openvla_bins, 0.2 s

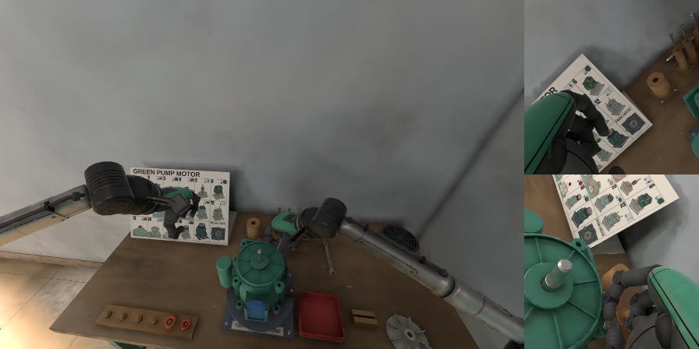R 55 205 550, 0 82 57, -62 -44 64, 0, tips 13 38 106, 26 54 108, 7 45 71, -10 41 63, -21 40 57. L -186 124 480, 1 82 57, -26 55 -79, 21, tips 17 -22 106, 17 -72 107, 7 -43 74, -10 -40 66, -21 -39 60. Base. Camera 692, 0 -82 -57

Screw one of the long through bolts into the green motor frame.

128 128 128 128 128 128 0 129 128 127 127 128 127 128 128 128 128 128 128 128 128 128 128 128 128 128 128 128 57 128 128 128 128 128 128 128 128 128 128 128 128 128 128 128 128 128 128
